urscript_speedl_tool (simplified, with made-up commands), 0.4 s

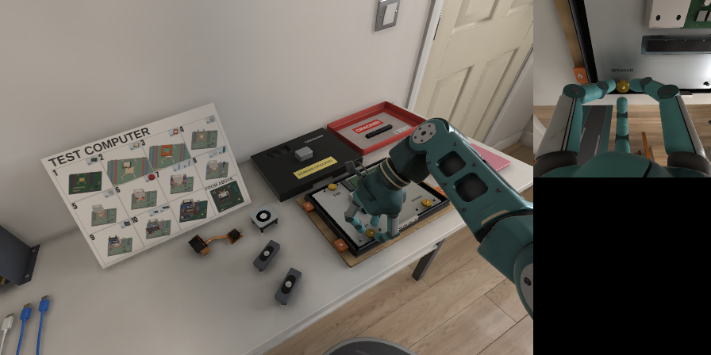R 175 507 354, 0 100 0, 100 0 -8, 26, tips 0 -21 152, 18 11 152, -19 11 152. Base. Camera 559, -9 67 74, 99 13 0

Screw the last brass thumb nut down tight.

speedl(in_tool([0.001, 0.002, 0.021, -0.01, 0.01, -0.02]), a=5)
rq_move(212)
set_thumb([0.000, 0.000, 0.000])
set_index([0.000, 0.000, 0.000])
set_middle([0.000, 0.000, 0.000])
set_base([0.000, 0.000, 0.000])
